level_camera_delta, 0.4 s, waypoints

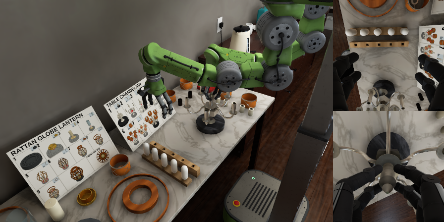R 194 718 1104, 0 100 0, 95 0 32, 18, tips 18 -17 147, 18 17 146, -18 17 147, -18 -17 147. L -87 596 847, 0 100 0, -72 0 69, 100, tips 18 58 147, 18 -58 147, -18 -58 147, -18 58 147. Base. Camera 923, -5 58 81, 100 8 0

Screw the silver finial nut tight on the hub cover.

R500500500501402500490t500505500i500495500m500495500r500505500 L500500500500500500501t500500500i500500500m500500500r500500500 B500500500
